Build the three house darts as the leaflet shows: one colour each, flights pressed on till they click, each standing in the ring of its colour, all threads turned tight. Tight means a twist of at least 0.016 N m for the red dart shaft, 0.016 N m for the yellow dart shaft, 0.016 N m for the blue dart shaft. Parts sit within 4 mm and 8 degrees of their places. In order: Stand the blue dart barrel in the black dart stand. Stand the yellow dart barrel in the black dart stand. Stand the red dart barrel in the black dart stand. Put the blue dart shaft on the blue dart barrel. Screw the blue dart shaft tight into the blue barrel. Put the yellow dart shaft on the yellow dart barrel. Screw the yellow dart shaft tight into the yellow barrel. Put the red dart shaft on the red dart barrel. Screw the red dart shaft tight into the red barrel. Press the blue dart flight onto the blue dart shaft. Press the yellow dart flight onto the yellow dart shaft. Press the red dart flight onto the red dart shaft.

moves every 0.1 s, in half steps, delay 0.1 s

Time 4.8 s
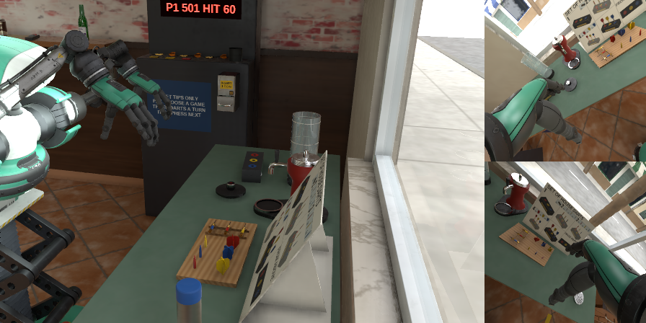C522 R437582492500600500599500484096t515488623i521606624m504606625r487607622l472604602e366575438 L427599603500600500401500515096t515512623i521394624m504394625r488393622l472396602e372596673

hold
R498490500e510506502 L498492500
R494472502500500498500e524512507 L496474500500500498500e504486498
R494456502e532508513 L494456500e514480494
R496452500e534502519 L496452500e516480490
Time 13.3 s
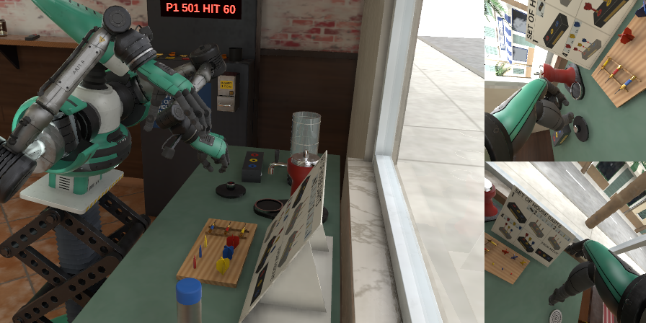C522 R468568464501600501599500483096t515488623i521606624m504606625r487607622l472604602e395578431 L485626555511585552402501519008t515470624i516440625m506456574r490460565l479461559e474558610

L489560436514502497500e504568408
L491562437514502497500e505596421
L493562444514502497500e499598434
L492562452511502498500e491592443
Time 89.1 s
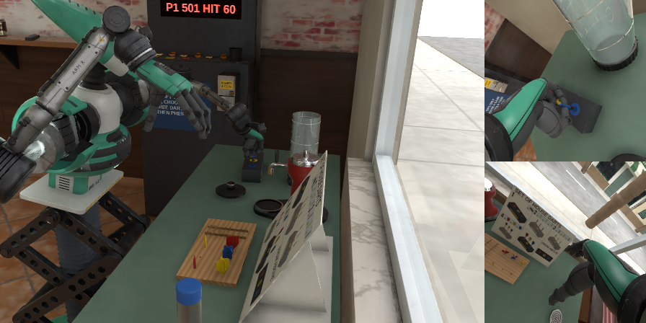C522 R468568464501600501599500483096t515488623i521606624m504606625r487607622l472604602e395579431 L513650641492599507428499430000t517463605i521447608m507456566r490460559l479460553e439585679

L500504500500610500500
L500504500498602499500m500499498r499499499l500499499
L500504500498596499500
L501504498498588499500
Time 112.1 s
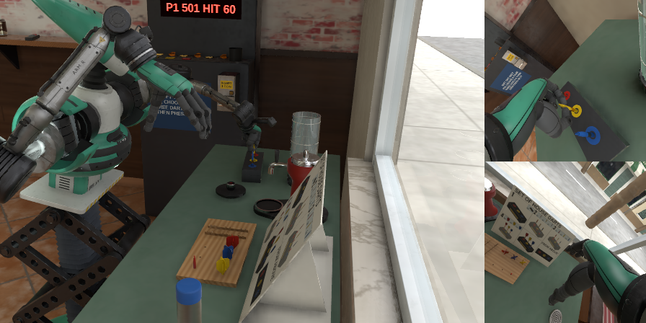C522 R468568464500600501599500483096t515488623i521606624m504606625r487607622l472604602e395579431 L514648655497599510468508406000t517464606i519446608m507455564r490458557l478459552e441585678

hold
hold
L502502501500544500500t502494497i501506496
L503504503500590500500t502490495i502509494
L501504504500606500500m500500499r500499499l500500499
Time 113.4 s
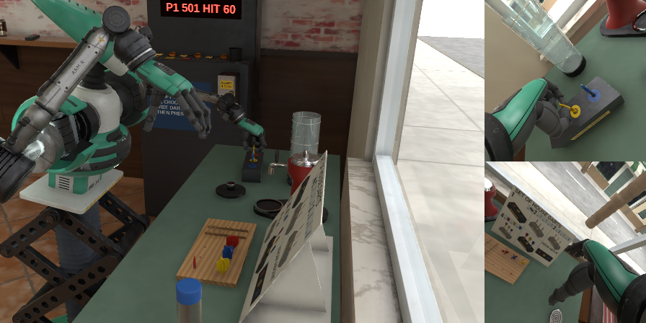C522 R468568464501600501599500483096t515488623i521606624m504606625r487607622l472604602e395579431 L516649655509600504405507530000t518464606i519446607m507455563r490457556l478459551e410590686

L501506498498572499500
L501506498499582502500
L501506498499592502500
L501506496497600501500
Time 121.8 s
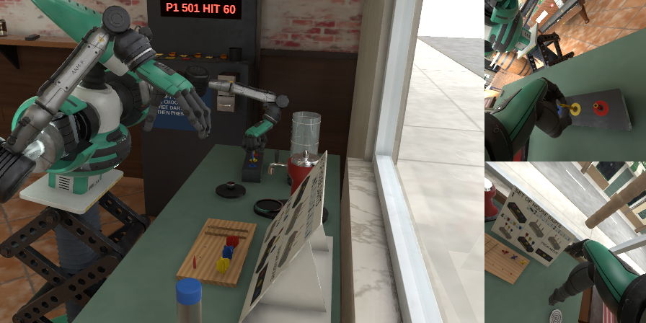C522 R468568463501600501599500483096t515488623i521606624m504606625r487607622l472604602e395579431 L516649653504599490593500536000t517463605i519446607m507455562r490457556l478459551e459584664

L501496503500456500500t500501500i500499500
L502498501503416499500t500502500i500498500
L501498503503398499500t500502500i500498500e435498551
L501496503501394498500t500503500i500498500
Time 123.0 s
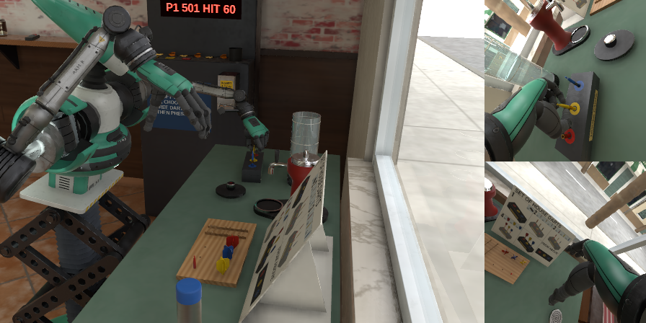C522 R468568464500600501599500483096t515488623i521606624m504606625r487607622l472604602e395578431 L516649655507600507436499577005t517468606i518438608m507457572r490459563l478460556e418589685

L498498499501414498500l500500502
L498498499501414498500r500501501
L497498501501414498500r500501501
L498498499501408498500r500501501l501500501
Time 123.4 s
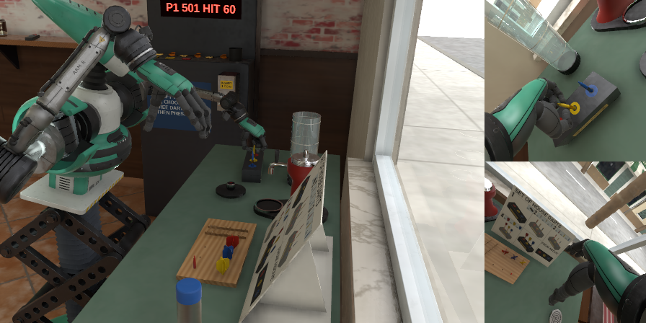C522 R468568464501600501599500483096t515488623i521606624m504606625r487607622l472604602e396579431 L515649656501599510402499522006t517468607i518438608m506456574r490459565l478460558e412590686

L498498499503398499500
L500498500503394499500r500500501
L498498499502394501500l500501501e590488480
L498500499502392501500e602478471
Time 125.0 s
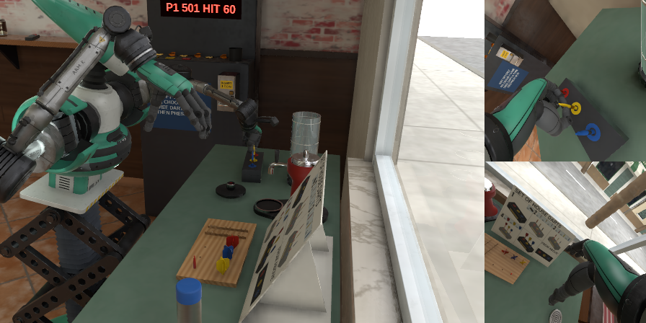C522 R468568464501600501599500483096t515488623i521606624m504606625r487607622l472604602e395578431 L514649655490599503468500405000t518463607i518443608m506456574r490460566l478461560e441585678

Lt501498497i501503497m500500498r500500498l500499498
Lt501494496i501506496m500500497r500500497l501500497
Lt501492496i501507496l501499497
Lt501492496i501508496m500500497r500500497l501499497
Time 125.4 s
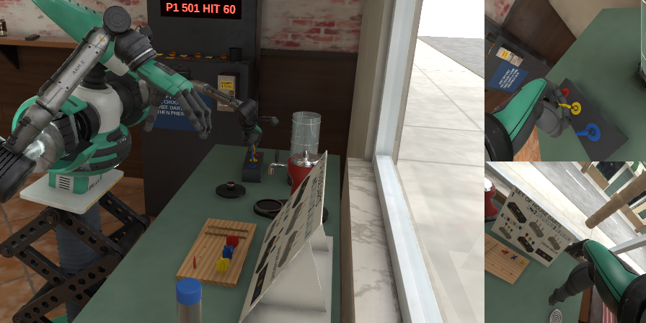C522 R468568464500600501599500483096t515488623i521606624m504606625r487607622l472604602e395579431 L514649655490599503468500405000t518464605i519445607m506456573r490460565l478461559e441585678

L500502500t501492496m500500497r500500497
L500506500500504500500m500500497r500500497l500500498
L502506501500536500500m500500497r500500497l500500498
L501504503500578500500t501491496i502508496m500500497l500500498
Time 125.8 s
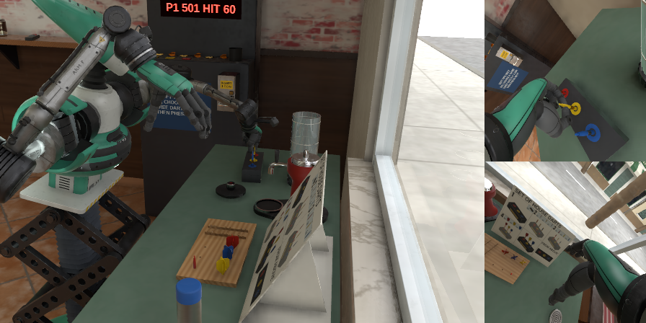C522 R468568464501600501599500483096t515488623i521606624m504606625r487607622l472604602e395578431 L514649655490599503467500406000t518463605i519446607m506456569r490460561l479460555e441585678

L499504502500602500500m500500497r500499497l500499498
L499506502499608502500m500500497l500499498
L500506500499608502500i500509495m500500497l500499498
L501506498498606499500m500499498r499499498
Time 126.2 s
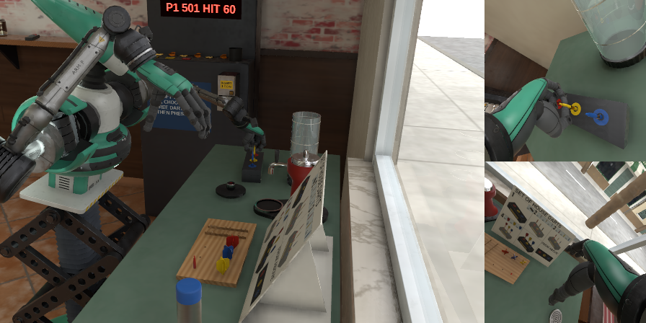C522 R468568464501600501599500483096t515488623i521606624m504606625r487607622l472604602e395578431 L515649656494599509415500447000t517463605i521446608m506456565r490459558l479459553e425588684

L501506498498600499500
L499506497498592499500e468508501
L499506497498588499500t503492496r500498499
L500506500500584500500
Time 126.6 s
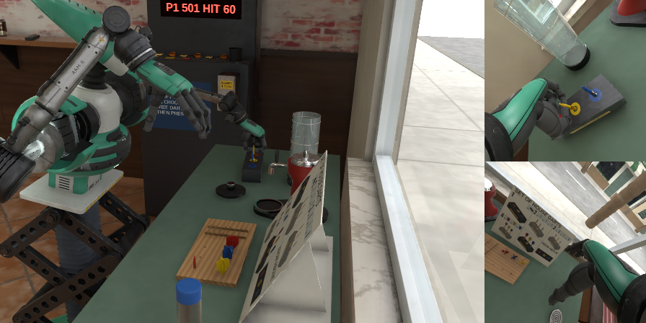C522 R468568464501600501599500483096t515488623i521606624m504606625r487607622l472604602e395579431 L516649656501599510402500518000t517463605i520446607m506455563r490458556l478459551e413590686

L500506500499582502500
L499506497499588502500
L499506497497594501500
L499506497497600501500
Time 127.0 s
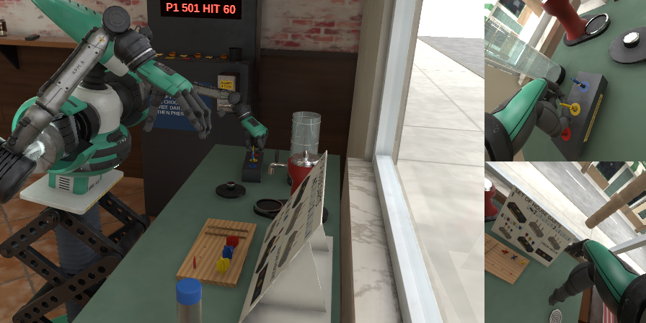C522 R468568463501600501599500483096t515488623i521606624m504606625r487607622l472604602e395579431 L516649655507599508432499573000t518463605i520446607m506455563r490457556l478459551e417589685

L499506497497604501500
L499506497499606502500e596480469
L498506499499608502500
L497506501499608502500
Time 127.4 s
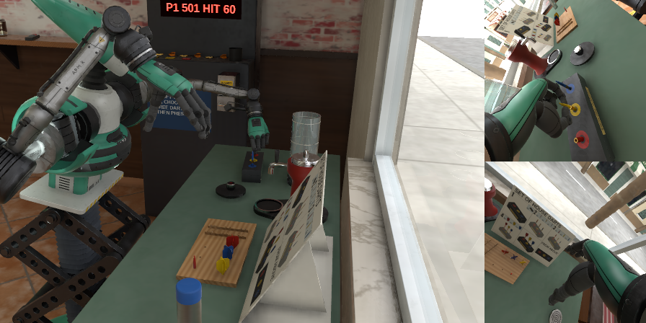C522 R468568463501600501599500483096t515488623i521606624m504606625r487607622l472604602e395579431 L517649654511599500501500600000t518463605i520446607m506455563r490457556l478459551e435587681

L496506499499608502500
L496506499499608502500e581494442
L496506499499608502500
L497506501499584502500
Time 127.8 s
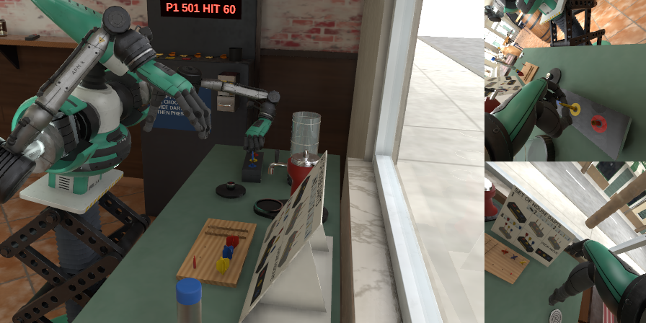C522 R468568463501600501599500483096t515488623i521606624m504606625r487607622l472604602e395578431 L516649653508599492573500568000t518463605i520446607m506455563r490457556l478459551e453585670

L499506502501542503500
hold
hold
L499506502500500500500
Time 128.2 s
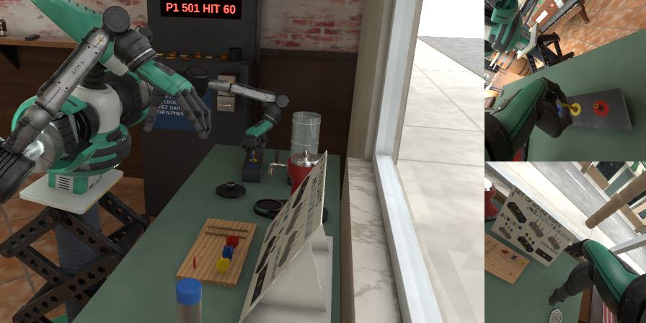C522 R468568463501600501599500483096t515488623i521606624m504606625r487607622l472604602e395578431 L515649653504599490593500536000t518463605i520446607m506455563r490457556l478459551e459585664

hold
hold
L501500503t501496498i500505497
L501496503500492500500t500501500i500501500
L502496501500456500500i500499500
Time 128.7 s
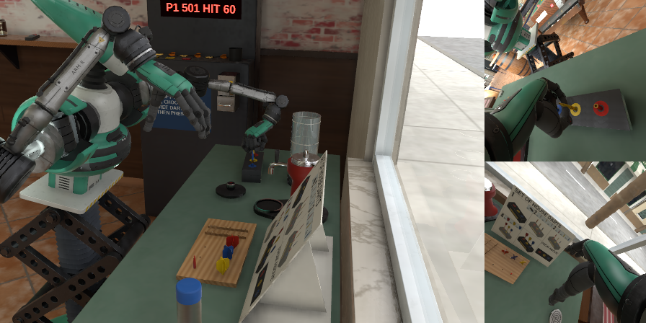C522 R468568463501600501599500483096t515488623i521606624m504606625r487607622l472604602e395578431 L515649653504599490593500536000t518463605i520446607m506455563r490457556l478459551e459584664

L502498501501416498500t500502500i500498500e459498538
L501498503501396498500t500502500i500497500
L501498503500392500500t500503501i500497500
L501498503498392499500t500503500i500495500m500501502r500501501l500501501
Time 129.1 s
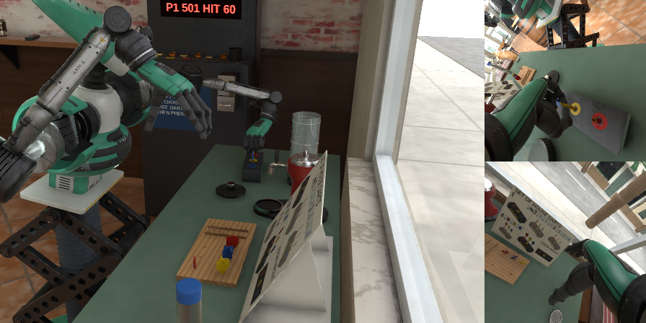C522 R468568464500600501599500483096t515488623i521606624m504606625r487607622l472604602e395579431 L516649653508599494563499578001t518465605i520444608m506455563r490457556l478459551e451585671

L501498503499394497500t500501500i499496500m500501505r500501502l500501504
L499498504501394498500t500501500m500502507r500502506l500501503
L499498504501392498500t500500501i499498500m500501507r500501504l501501506
L497498501499396496500i499499500m500500506r500502506
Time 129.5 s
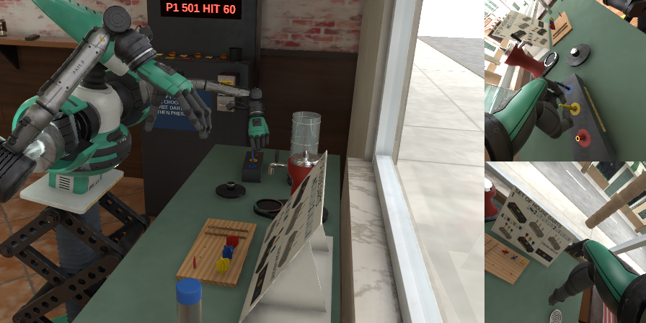C522 R468568464500600501599500483096t515488623i521606624m504606625r487607622l472604602e395579431 L517649655509600502488499599005t518467606i519439608m506456568r490458558l478460554e432587682

L497498501499402496500r500501505l501501504e423516513
L497498501499406497500r500501503l500500502
L500498500499410497500r500500502l500500501
L497498501501414498500m500500501e477504500
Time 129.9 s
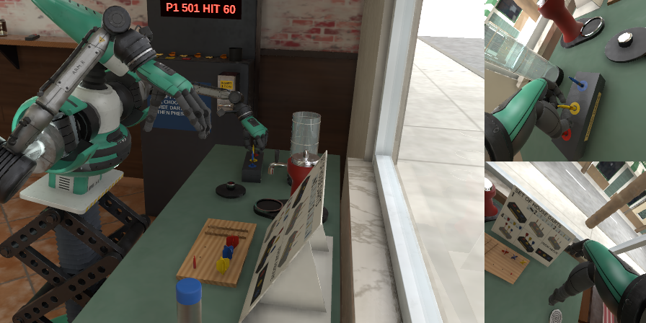C522 R468568464500600501599500483096t515488623i521606624m504606625r487607622l472604602e396579431 L516649656506600508429499571005t518468606i518438608m506457573r490460565l479461559e415590686

L497498501503416499500
L497498501503414499500
L498498499501408498500
L498498499501400498500
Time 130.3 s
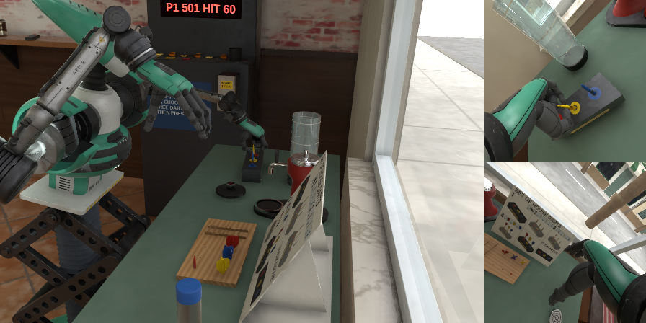C522 R468568464500600501599500483096t515488623i521606624m504606625r487607622l472604602e396579431 L515649656500600510400499506005t518468606i518438608m506457574r490460566l479461559e413590686

L498500499503394499500
L499500497504392501500e594484481
L499500497502392501500
L499496497504396501500e596476464
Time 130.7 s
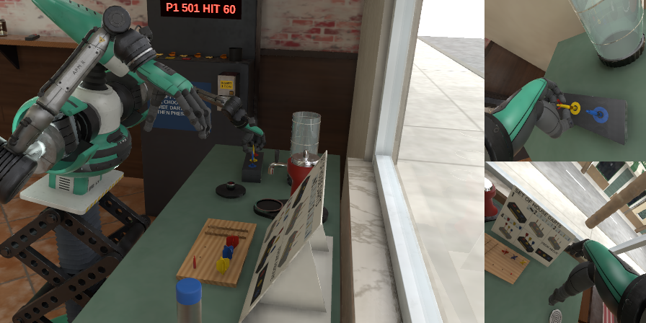C522 R468568464500600501599500483096t515488623i521606624m504606625r487607622l472604602e396579431 L514650656493600506425499434005t518468606i518438608m506457574r490460566l479461559e428588683

L497500497503430503500
L501496498504472501500
L497500501501494503500
hold
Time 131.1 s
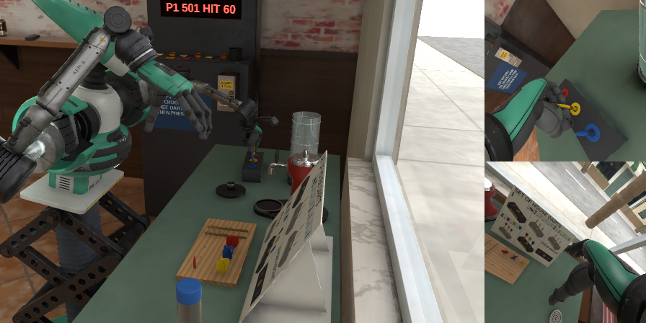C522 R469568463500600501599500483096t515488623i521606624m504606625r487607622l472604602e395579431 L514649655491600503467500406005t518468606i518438608m506457574r490460566l479461559e441585678

Lt500499500i500501500
Lt500495500i500505500
hold
Li501505500
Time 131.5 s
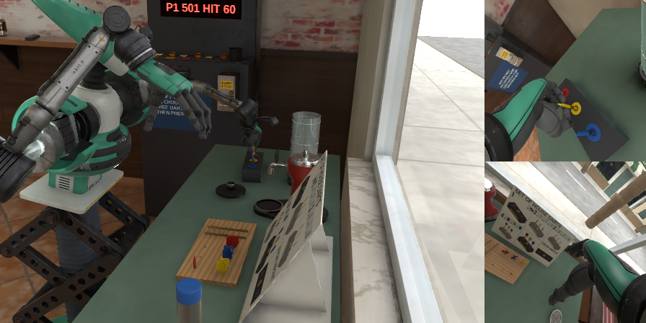C522 R468568464501600501599500483096t515488623i521606624m504606625r487607622l472604602e395579431 L514649655490599503467500405003t518466606i518439608m506457574r490460566l479461559e441585678

Li501505500
Li501505500
Lt500501498i500502498m500500499
Lt501496496i501504496m500500497r500500497l500500498
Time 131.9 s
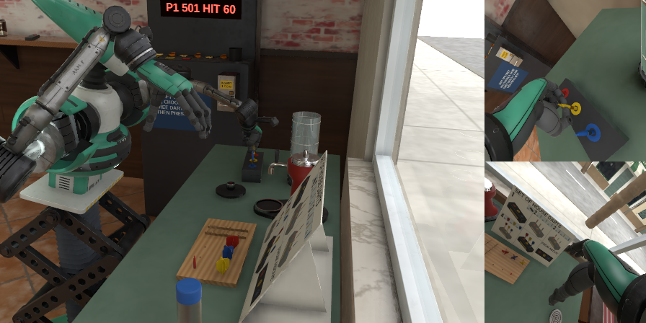C522 R468568464501600501599500483096t515488623i521606624m504606625r487607622l472604602e395579431 L514649655490599503467500405000t518464607i519444609m506457574r490460566l479461559e441585678

Lt501492494i501507494l501500497
L500502500t501492496i501506496m500500497r500500497
L501504498500502500500t501491497i501508497m500500497r500500497l501499497
L500504500500536500500t501494498i501506498m500500497r500500497
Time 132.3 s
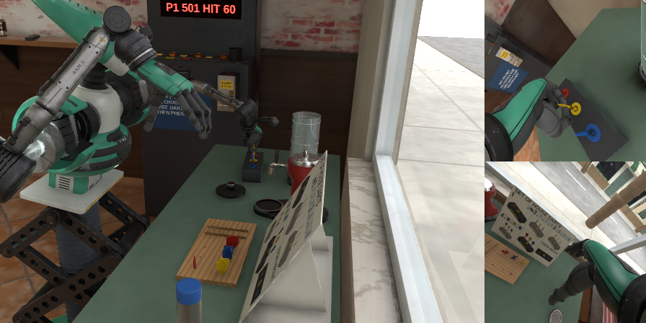C522 R468568464500600501599500483096t515488623i521606624m504606625r487607622l472604602e395579431 L514649655490599503467500405000t518463605i519445606m506457571r490460563l479461557e441585678

L502504501500578500500t500498500i500503500m500500497l500500498
L499504502498600499500t501497499i501504499m500500497r500500497l500500498
L499504502498608499500t501496498i501505498m500500497l500500498
L502504501500608500500t501494498i501506497m500500497r500499497l500499498
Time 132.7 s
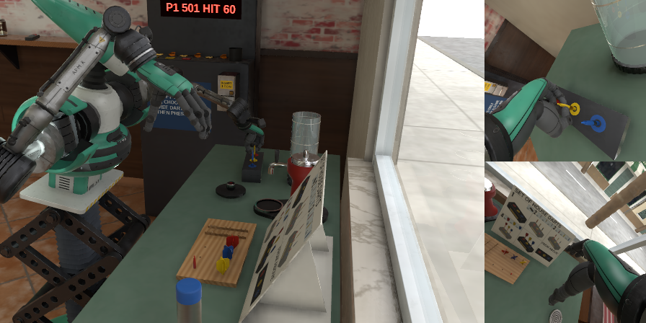C522 R468568463500600501599500483096t515488623i521606624m504606625r487607622l472604602e395579431 L515650656493599507428500431000t518463605i519445607m506456567r490460560l479460554e430587683

L503504499500608500500t501493497i501507496m500500497l500499498
L501504498498602499500i502508496m500499498
L500504500498592499500t501492496m500499498r499499499l500499499e466508500
L500504500498586499500i501509495m500499499
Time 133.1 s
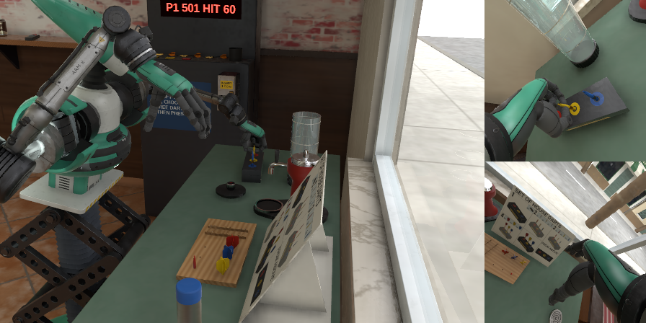C522 R468568464501600501599500483096t515488623i521606624m504606625r487607622l472604602e395579431 L515650656500599511400499503000t518462605i519445607m506456564r490459557l478459552e414589686

L501504498498584499500r500498499
L501504498500582500500
L501504498499586502500
L501504498497594501500
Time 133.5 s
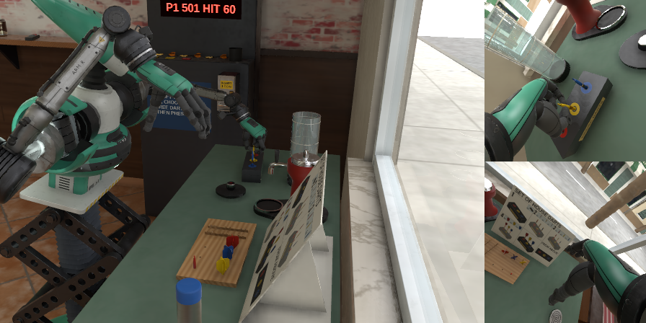C522 R468568463501600501599500483096t515488623i521606624m504606625r487607622l472604602e395579431 L516650655506599509421499561000t517462605i519445607m506455563r490458556l478458551e415590686

L501504498497600501500
L501504498497604501500
L499504497497608501500e596478469
L499504497499608502500
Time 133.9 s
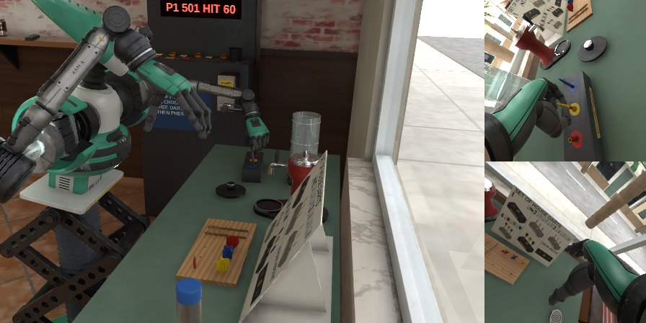C522 R468568464501600501599500483096t515488623i521606624m504606625r487607622l472604602e395579431 L517650654510599502481500598000t517462605i519445607m506455563r490457556l478458551e429588683

L500504500500608500500
L497504497499608502500
L497504497499608502500
L499504497499608502500e567498444
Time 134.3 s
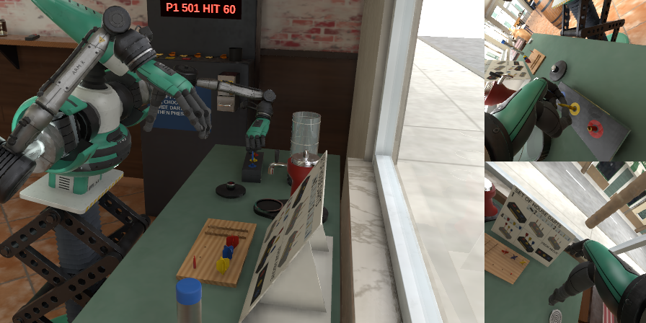C522 R468568463501600501599500483096t515488623i521606624m504606625r487607622l472604602e395579431 L516649653510599494558500581000t517463605i519445607m506455563r490457556l478458551e449585673

L498504499501584503500
L498504499501542503500
hold
hold
